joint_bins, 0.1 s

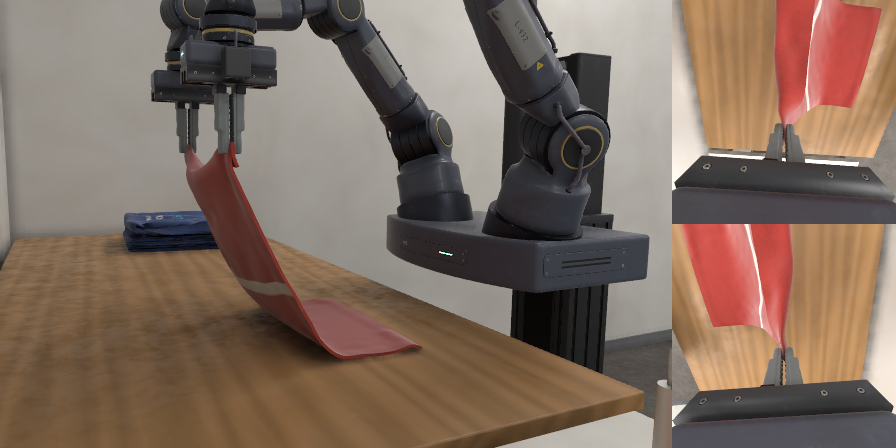R joints -26 49 -21 55 -4 81 -77, 596 -108 1097, 1 0 -100, 100 -2 1, 4. L joints -14 45 -8 56 -14 82 -80, 599 172 1097, 0 0 -100, -100 1 0, 4. Torso joints 568. Base. Camera 795 895 1086, -43 -90 -12, -90 43 1

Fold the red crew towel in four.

130 132 129 121 128 128 127 0 129 131 128 122 128 126 127 0 128 128 128 128
